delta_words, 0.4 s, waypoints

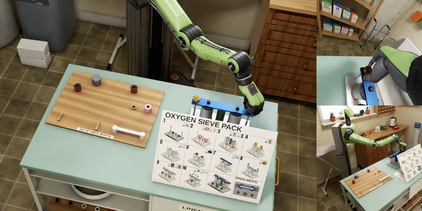R 432 1349 1089, 0 100 0, 63 0 -77, 18, tips 15 24 125, 15 69 125, 7 44 70, -10 42 62. Base. Camera 1500, 3 78 63, 100 -4 0

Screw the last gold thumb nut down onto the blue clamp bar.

R right 0 close 8t482507500i518494500m500500499r500500500 B500500500
